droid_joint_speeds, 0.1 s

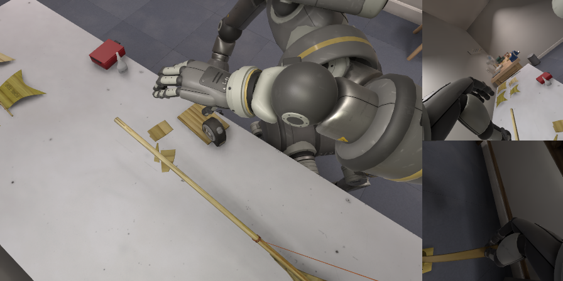R joints 67 29 -83 69 -16 -5 19, 541 -67 312, 34 -3 -94, 17 99 3, 0, tips 13 35 103, 18 44 105, 3 42 105, -10 38 102, -23 40 92. L joints 99 120 -19 131 138 -39 -11, 571 273 1092, 38 -26 -89, -74 50 -45, 66, tips 12 0 104, 18 -79 105, 4 -78 106, -11 -79 102, -23 -80 90. Torso joints 36. Camera 578 566 1466, -8 -48 -87, -99 14 1

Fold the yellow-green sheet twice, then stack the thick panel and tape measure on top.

[0.46, 0.03, -0.65, -0.21, 0.05, 0.63, 0.03, 1.00, 0.000, 0.000, 0.000, 0.000, 0.000, 0.000, 0.000, 0.000, 0.000, 0.000, 0.000, 0.000, 0.000, 0.000, 0.000, 0.00, 0.00, 0.00, 0.00, 0.00, 0.00, 0.00, 0.18, 0.000, 0.000, 0.000, 0.000, 0.000, 0.000, 0.000, 0.000, 0.000, 0.000, 0.000, 0.000, 0.000, 0.000, 0.000, 0.000]
